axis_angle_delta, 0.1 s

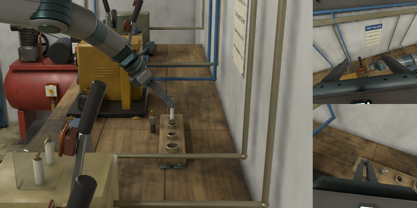R 791 164 91, 63 16 -76, 24 -97 0, 11. L 547 296 568, 83 -25 -50, -24 -97 8, 128. Camera 789 -1267 612, -3 94 -35, 100 3 -1

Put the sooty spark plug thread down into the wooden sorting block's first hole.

right position: 0.0 0.0 -0.7; gripper: 0.0
left position: 0.0 0.0 0.0; rotation: 0.79 -0.61 0.05 0.1
